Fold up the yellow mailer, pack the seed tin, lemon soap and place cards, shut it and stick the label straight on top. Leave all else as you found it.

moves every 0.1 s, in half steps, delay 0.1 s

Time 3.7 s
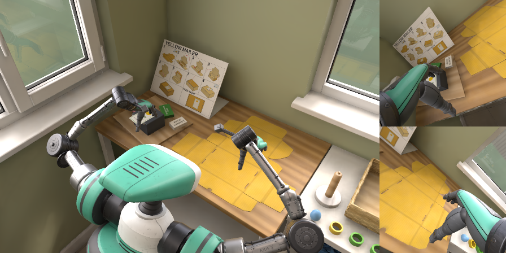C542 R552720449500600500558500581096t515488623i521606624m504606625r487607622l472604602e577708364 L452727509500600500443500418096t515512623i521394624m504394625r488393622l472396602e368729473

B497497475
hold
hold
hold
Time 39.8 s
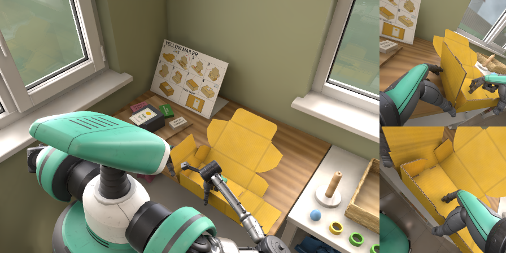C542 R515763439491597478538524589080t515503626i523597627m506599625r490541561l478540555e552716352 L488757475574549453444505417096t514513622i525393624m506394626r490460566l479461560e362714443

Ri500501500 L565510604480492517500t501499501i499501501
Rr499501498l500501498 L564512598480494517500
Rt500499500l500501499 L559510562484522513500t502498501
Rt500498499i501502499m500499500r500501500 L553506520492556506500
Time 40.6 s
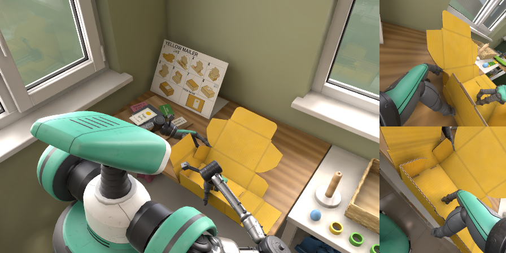C542 R516763440490597478538524589081t516499625i522596627m506595625r490541561l478540555e552716352 L505758490547550427419491442096t514510623i523391623m506394626r490460566l479461560e400721458

L458492423504484495500i501505502
Ri501504499m501501501r500500502l501500502 L474498441494482501500t503501500i501507503
L491496462489484506500i500509504
Rr500500501 L502488479477490525500t504502500i500510504
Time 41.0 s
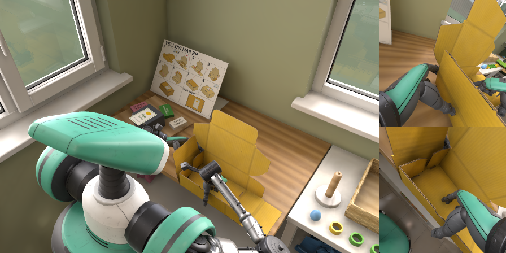C542 R515763439491597478538524589082t515498624i522596627m506595625r490541563l479540557e552716352 L498755480558551436427498432096t514510623i524388622m506393626r490460566l479461560e380720453

L508476489464496543500i500511504
Rl500499501 L513470500443494552500t508502500i500513505
L517472502433488548500t508500500i500513504m500503500
L518480495447476536500m500505500
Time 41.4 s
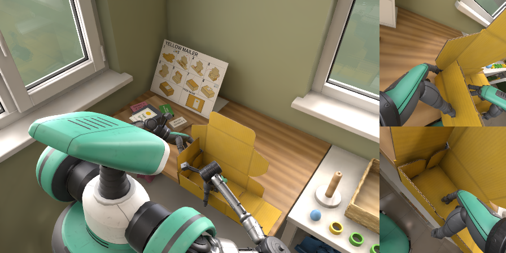C542 R515763439490597478538524589082t515498624i523596627m506595625r490540564l479539558e552716351 L499749480549546426437460433096t515513623i524394624m507390625r490460566l479461560e382712459

L517490485474468527500m500506500
Rr500500501 L516500474501464520500t505499501m499506501
L515506468518466513500t503499501i500504501m499505501
L513514464532470506500t504499501i500503501m500500501
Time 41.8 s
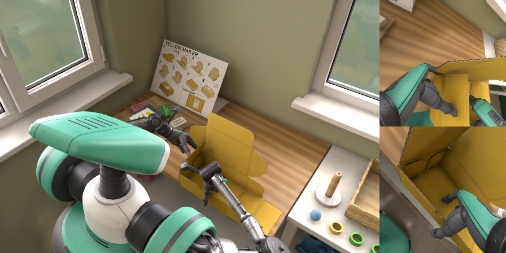C542 R515763439490597478538524589082t515498624i523596627m506595625r490540565l479539558e552716351 L502747479559546433461444427096t519514623i524398626m506395625r490460566l479461560e384709462

L511522465542476499500t500498501i499502501m500498500
L508526467547486491500t498498501i499501501
L503528471546494485500i498501500
L500528478540504482500t494499500
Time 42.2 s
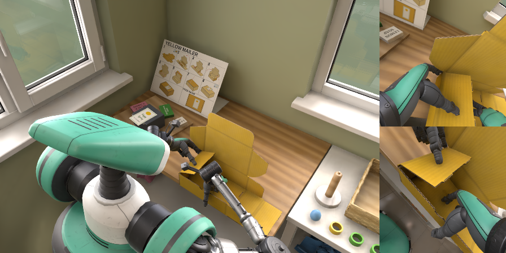C542 R515763439490597478538524589082t515498624i523596627m506595625r490540565l479539559e552716352 L503750476569561460473470408096t524512623i524395625m506394625r490460566l479461560e379709460

L498524483531510482500t492499500i499503501
L497518486519508488500t490500500
Lt488500499
hold
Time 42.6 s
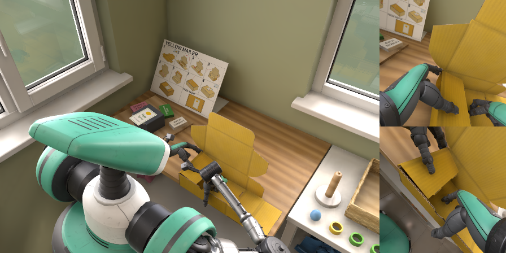C542 R515763439490597478538524589082t515498624i523596627m506595625r490540565l479539559e552716352 L503753475574561470469491405096t522511624i523392624m506394625r490460566l479461560e376713455

Lt489501498i500506502
Lt494502499i500507502
R504496498483498506500t500499500i501506498m500503500 Lt491502498
R508456503466498513500t500495500i501508498m500506500 Lt495502499i500508503
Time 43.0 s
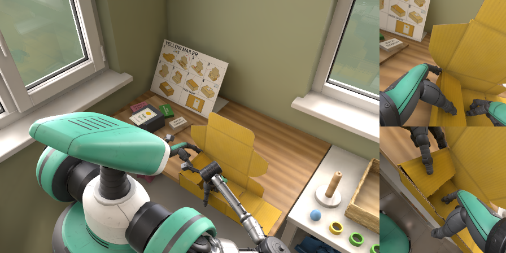C542 R515763439490597478538524589082t515498624i523596627m506596625r490540565l479539559e552716352 L503753475574560471470491405096t518511623i523393624m506394625r490460566l479461560e376713455

R514422509464490514500t500491499i501508497m500509500r500500501l500500501 Lt493501499
R517410511476478510500t500492499i500507498m500508500 Lt490499499
R519426506491464505500t500495499e515458524 Lt493498500i500503501
R520442503503456501500i500504499 L498504492500504500500t492497500
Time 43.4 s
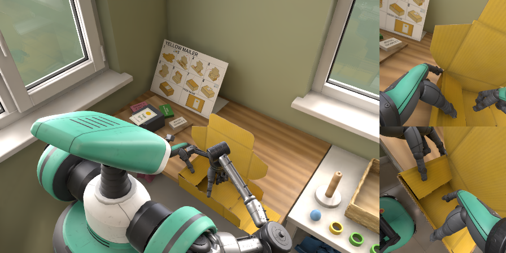C542 R518748439487590458526544586096t515489623i523603625m506605625r490540566l478539559e553711360 L503754475574560470469491405096t515515622i524397625m506394625r490460566l479461560e376713455

R520456503513450500500 Lt492496501i500502500
R516464505516448501500 Li499501500
R516472510519448502500 L497506495t490495501
R513482516520448503500 Li499499499
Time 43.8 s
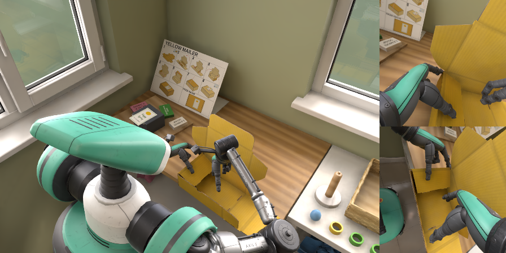C542 R522740440501593464494536593096t515488623i523604625m506606625r490540566l478539560e556705359 L503753474573560469468490406096t514515622i524398625m506394625r490460566l479461560e376713455

R508494520521450505500 Lt491494501
R505500522519450506500 Lt492494501i500498499
R502506526520448508500 Lt494493501
R500510531520448508500 Li500497498
